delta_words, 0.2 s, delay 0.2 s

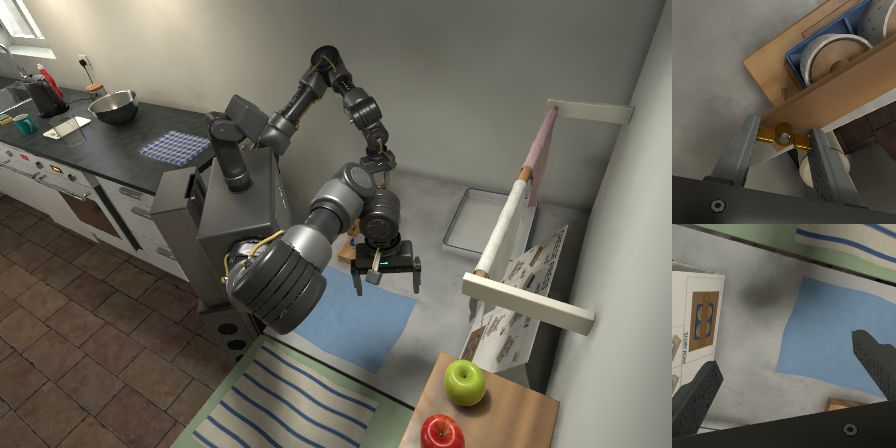R 11 695 561, 0 100 0, -100 0 6, 110. L 28 859 1149, 0 100 0, -96 0 -28, 41. Base. Camera 1026, -10 66 75, 99 14 0

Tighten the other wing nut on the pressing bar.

R near 1 L up 1 near 1 cw 12 close 6 B500500500
